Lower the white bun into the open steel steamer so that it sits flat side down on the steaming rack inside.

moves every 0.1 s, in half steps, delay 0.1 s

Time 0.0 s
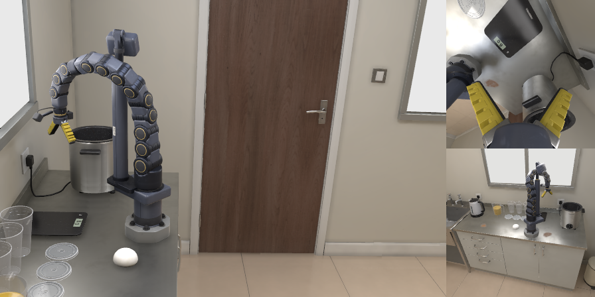C520 R363658686499600500424499565088e398583664

hold
R506488492502500501500
R516468481505498503500
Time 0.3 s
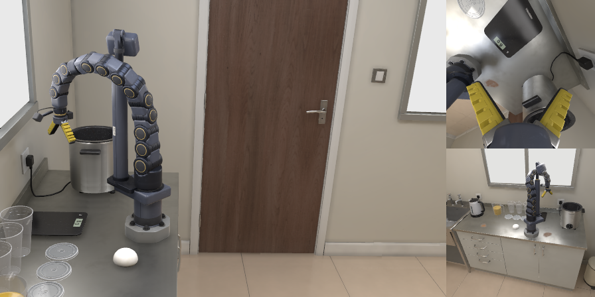C520 R363657686499600500424499565088e398583664

R529446470508498506500
R538428461510498507500
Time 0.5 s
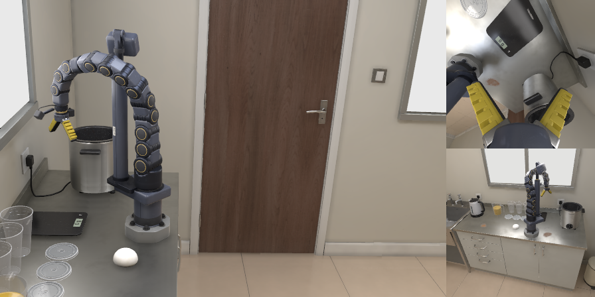C520 R365653683498600502423497564088e402581661

R544418453512496508500
R549414451514496512500
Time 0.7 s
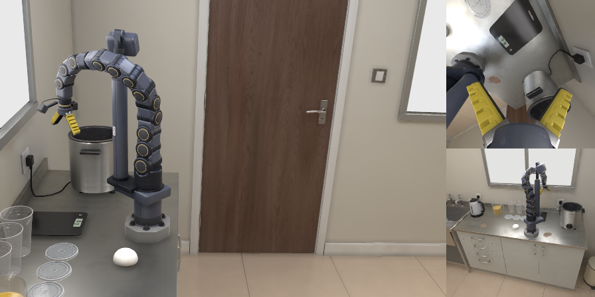C520 R370644679494600506423492563088e410578654

R552416450516498513500
R554418451513498513500
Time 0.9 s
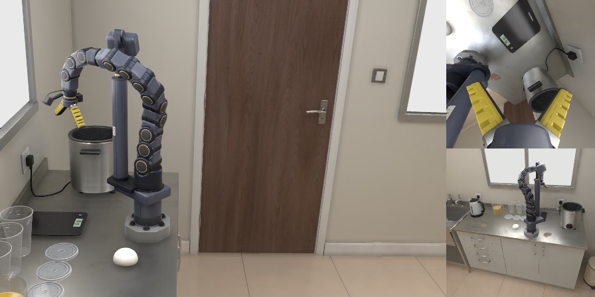C520 R376635673489599512422484561088e420576646

R558420451514496516500e598498446
R564420454516496517500
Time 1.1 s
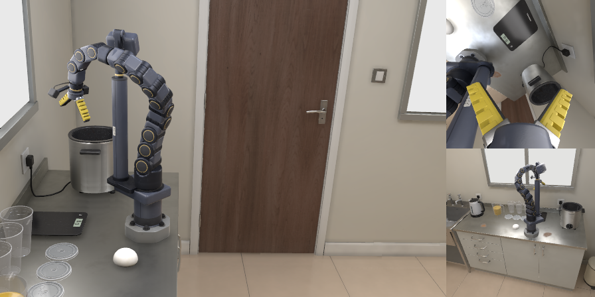C520 R382626668483597517423476559088e431576639

R567424455515498519500
R571424457516498521500
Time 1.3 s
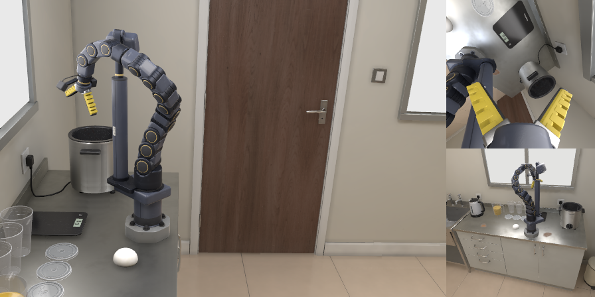C520 R389617663476594523424467556088e442576633

R575428462516498521500
R579432468518498522500e593524466
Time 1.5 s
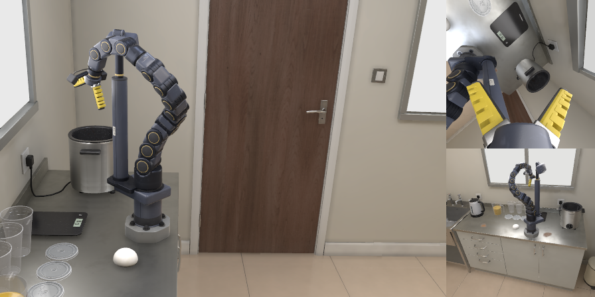C520 R397609658467590529427457553088e453578627

R584436471519500525500e594528469
R589436475521502526500e591532470
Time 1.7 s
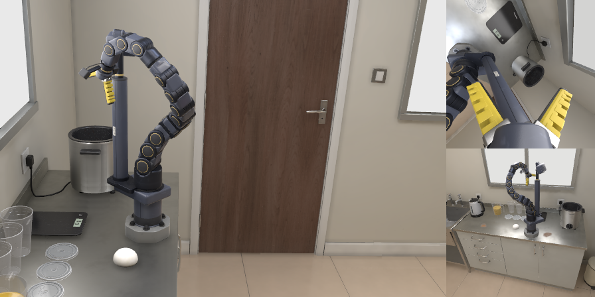C520 R409599654457583536433444548088e469583621

R592442486521506524500e583532472
R595448494521510524500e577534476
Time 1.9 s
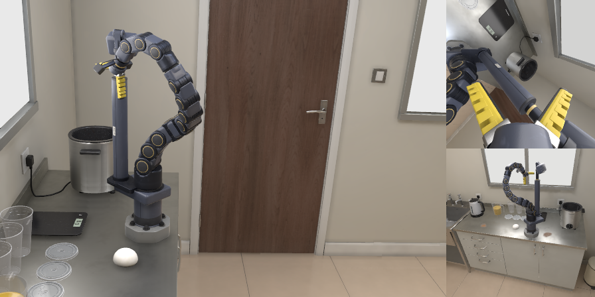C520 R417594652451577542438436545088e474585620

R596454510520516519500e568528485
R597462530516522513500e555520496
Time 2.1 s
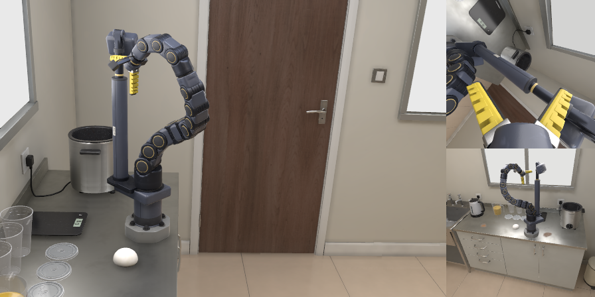C520 R428589652446568550446427542088e483589617

R588480553508528506500e540506509
R575498573497534496500e526492524
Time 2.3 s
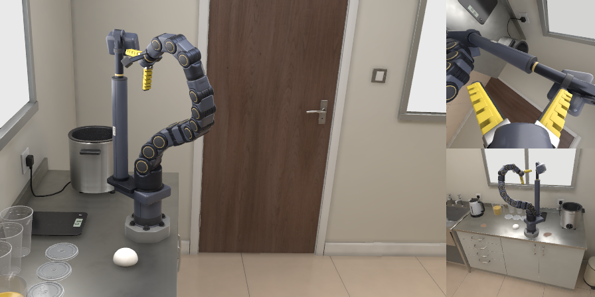C520 R438585656448563558453423543088e490591617

R563518585486534488500e515478541
R549536589477532484500e508470551
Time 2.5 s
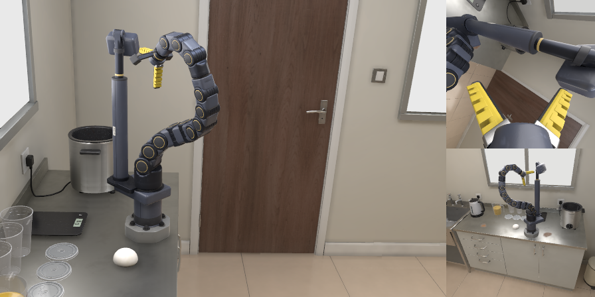C520 R446586665457566562458425551088e493591619

R538546581471526486500e507470557
R529548566471520490500
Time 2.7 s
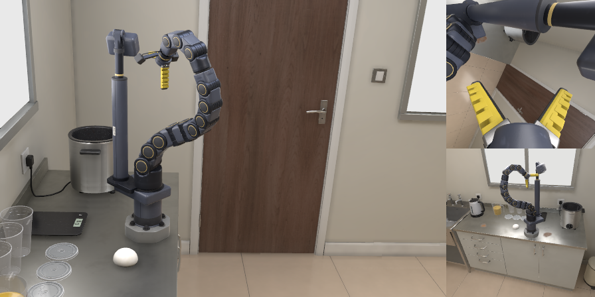C520 R452591677469576557461435565088e495586628

R525548557471516490500
R521542544474512494500e512490557
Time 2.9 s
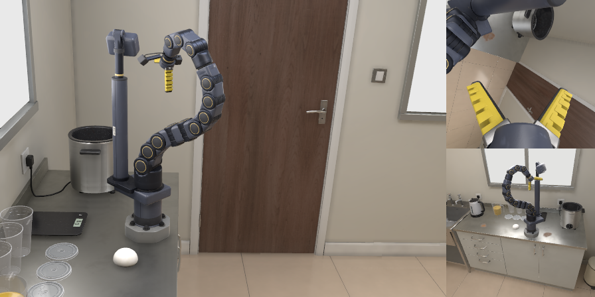C520 R454596682474581552463442572088e497585632

R516536530481508497500e500500527
R514530521485506499500e489506508
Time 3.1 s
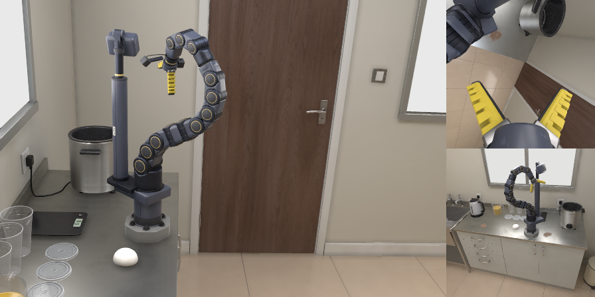C520 R456600686477586545465449579088e498584639

R513528518484504501500e479506501
R515530519482506500500e469506496
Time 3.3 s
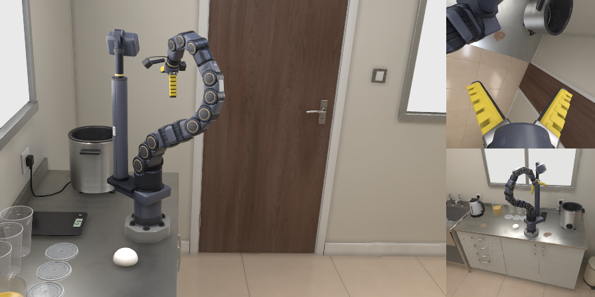C520 R458604689478589539467456584088e496585640

R515532519482506500500e462504495
R516534517483506503500e462504496
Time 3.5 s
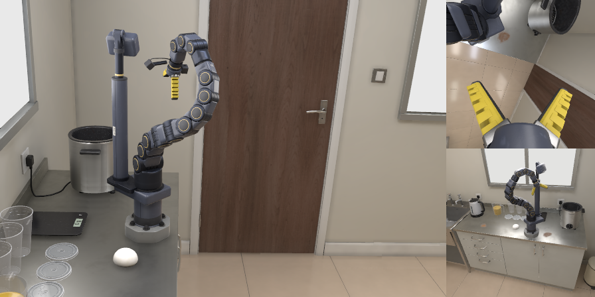C520 R460608691479592533469462587088e492586640

R519538516481506506500e464506500
R520542514479506507500e471504508
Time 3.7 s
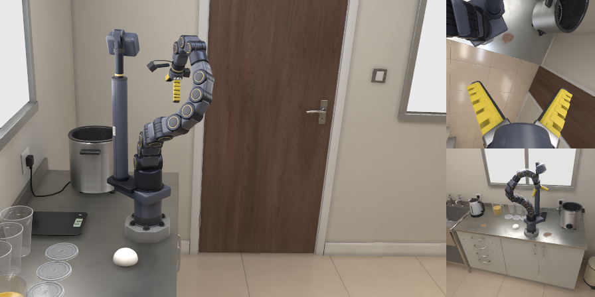C520 R462611693478593529472466590088e490586640

R520542514479506505500e480504517
R523548512478508509497e487508521
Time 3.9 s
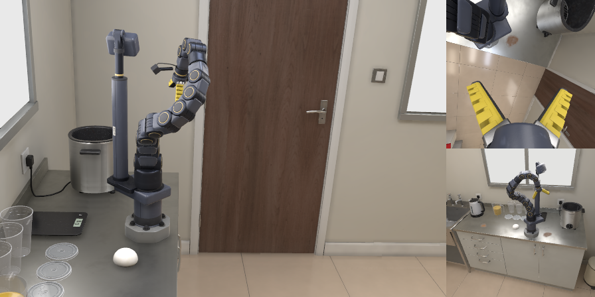C520 R464616694476595521474473593088e487587641

R530566506470512514500e492514525
R536578500469514518500e497520528
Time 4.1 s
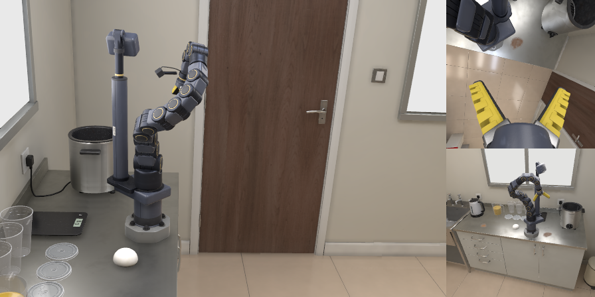C520 R467622696472595513479481596085e485587643

R535580488471516521500e503524517
R532582476473518522500e503524508
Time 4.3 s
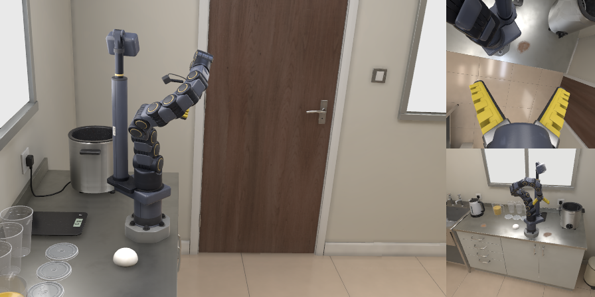C520 R471631695465594503485491598085e485590647

R528578462479520521500e499522493
R520570452486522520500e492520476
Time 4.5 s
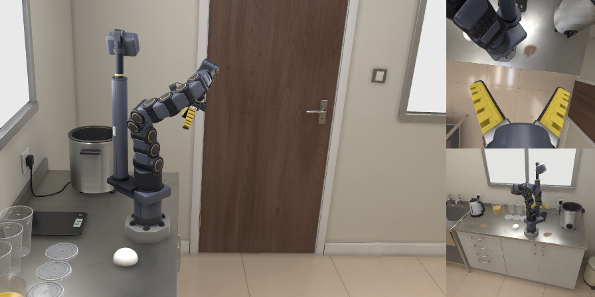C520 R474641692457590497492500600085e486593648

R514564445489524517500e487514469
R510560436493524514500e479508465
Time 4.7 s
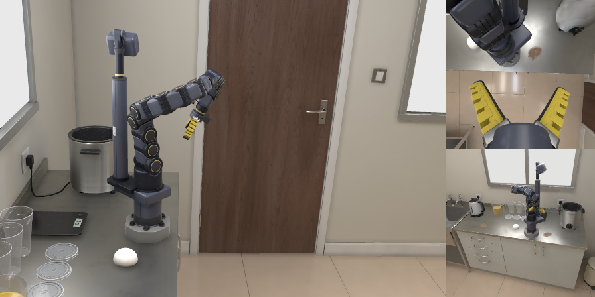C520 R476650685449586497503506600085e484596644

R505556433496526513500e474502462
R497552429497526510500e469498464
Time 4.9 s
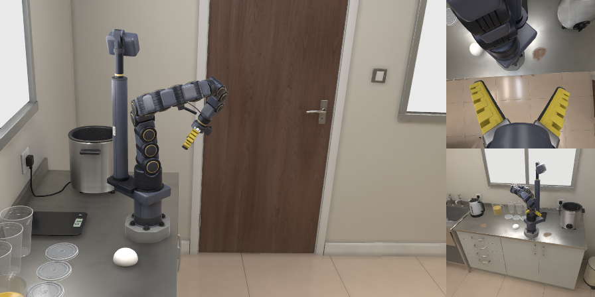C520 R477655679446584500510507599085e483596641

R491552424498526508500e467504459
R488550420499528506500
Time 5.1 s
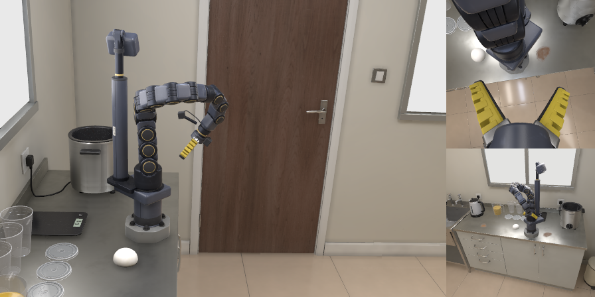C520 R476661671443582504520509598085e480596637

R483550418500530504500
R479550413501532503500e454516445
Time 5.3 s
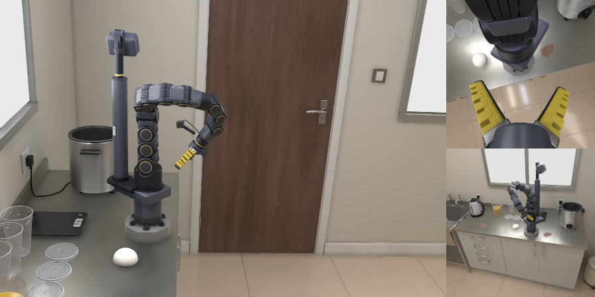C520 R475667662442580511530509595085e476598632

R471552410502532501500
R464552411501532498500
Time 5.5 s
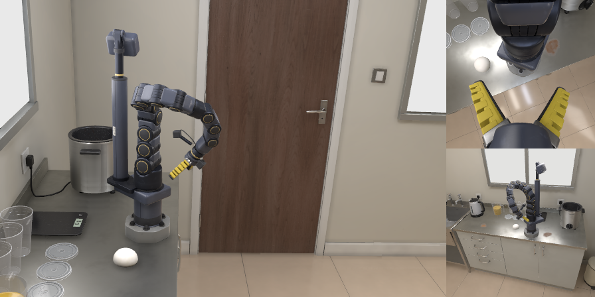C520 R472673652443580519542509591085e471600626

R459550412500532496500
R456552413499532493500
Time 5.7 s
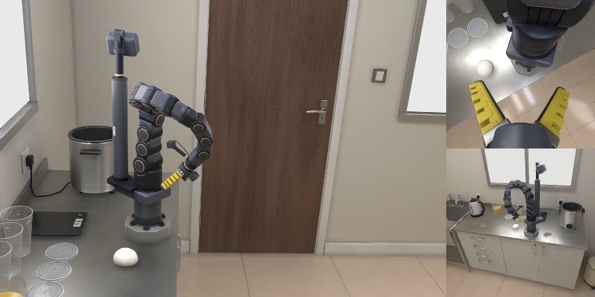C520 R468679642446580526552508585085e466602619

R451552415497530492500e430524452
R449552419495530488500e426526456
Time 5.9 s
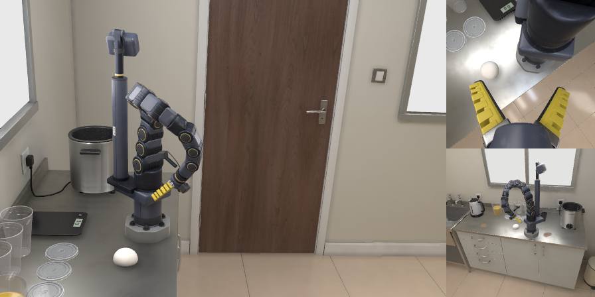C520 R463685632452582532562507578085e459605613

R444552425493528487500e425526462
R440554428491528487500
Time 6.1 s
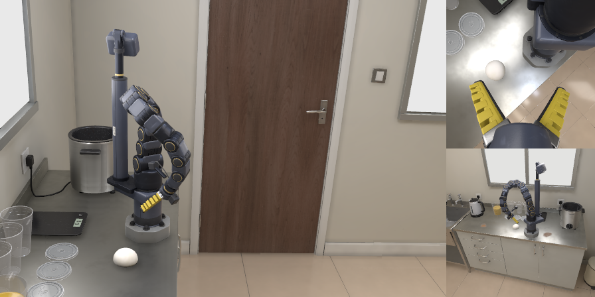C520 R456690624459584535571505570085e451608608

R437556430491528487500
R439560438491524487500
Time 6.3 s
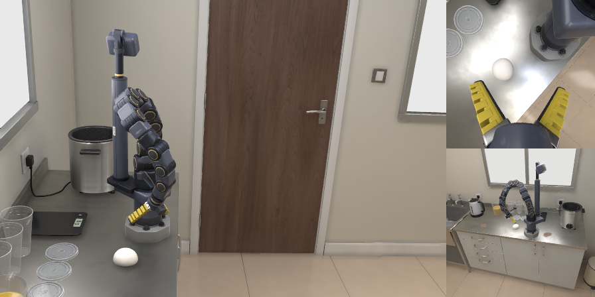C520 R449697615467587536579504562085e442611604

R444570456492520489500
R454574477494516490500
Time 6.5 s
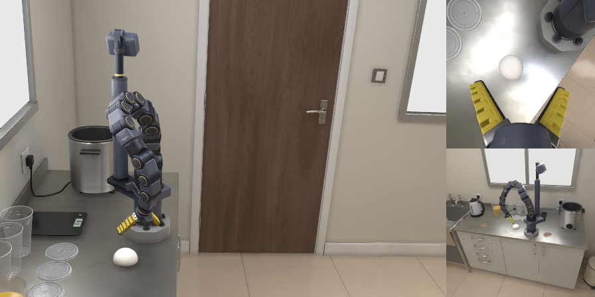C520 R442704609475590536584502554085e435615601

R472564497496508494500
R487544509496502498500e495532484
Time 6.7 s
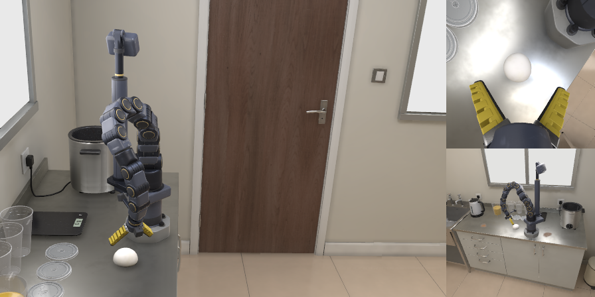C520 R438712607479591536587500550085e430621597

R493526510e499520493
R497514505e501510494
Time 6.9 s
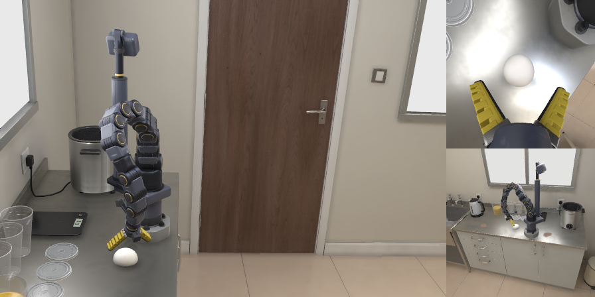C520 R437717609480591535587500550085e429625595

Re502504496
hold
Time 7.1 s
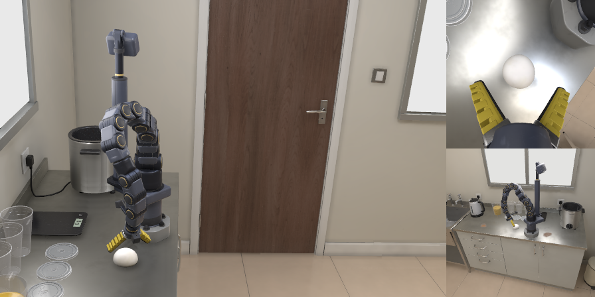C520 R436718609480592535587500550085e430626595

hold
R495518506500500500496
R489536513502502501491
